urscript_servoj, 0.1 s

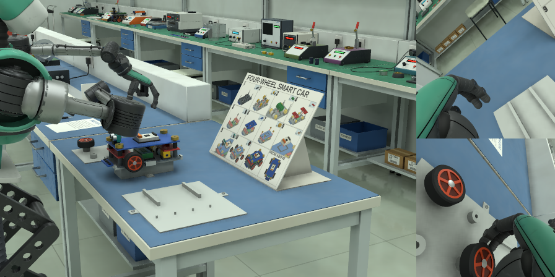R joints 80 2 -88 93 41 -62 17, 440 214 48, 33 -10 -94, 28 96 0, 51, tips 15 12 124, 24 78 126, 6 79 125, -10 41 58, -21 40 52. L joints 108 70 -99 106 69 -59 42, 568 300 138, 0 0 -100, -100 1 0, 66, tips 15 -6 124, 23 -88 126, 6 -87 126, -10 -40 66, -21 -39 60. Torso joints 214. Base. Camera -133 -1623 583, 43 86 -27, 89 -45 -1
servoj([1.3985, 0.0298, -1.5307, 1.6214, 0.7196, -1.0895, 0.2952]) # right
rq_move(119) # right
set_thumb([0.015, 0.012, 0.124]) # right
set_index([0.024, 0.078, 0.126]) # right
set_middle([0.006, 0.079, 0.125]) # right
set_ring([-0.010, 0.041, 0.058]) # right
set_little([-0.021, 0.040, 0.052]) # right
servoj([1.8875, 1.2241, -1.7305, 1.8580, 1.2048, -1.0345, 0.7409]) # left
rq_move(78) # left
set_thumb([0.015, -0.006, 0.124]) # left
set_index([0.023, -0.088, 0.126]) # left
set_middle([0.006, -0.087, 0.126]) # left
set_ring([-0.010, -0.040, 0.066]) # left
set_little([-0.021, -0.039, 0.060]) # left
set_torso([0.214])
set_base([0.000, 0.000, 0.0000])

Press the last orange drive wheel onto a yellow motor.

servoj([1.4231, 0.0538, -1.4879, 1.6544, 0.7706, -1.1206, 0.2959]) # right
rq_move(158) # right
set_thumb([0.017, 0.035, 0.120]) # right
set_index([0.023, 0.066, 0.124]) # right
set_middle([0.006, 0.068, 0.123]) # right
set_ring([-0.010, 0.042, 0.057]) # right
set_little([-0.021, 0.041, 0.052]) # right
servoj([1.8874, 1.2232, -1.7307, 1.8573, 1.2052, -1.0351, 0.7408]) # left
set_index([0.023, -0.087, 0.126]) # left
set_base([0.000, 0.000, 0.0005])
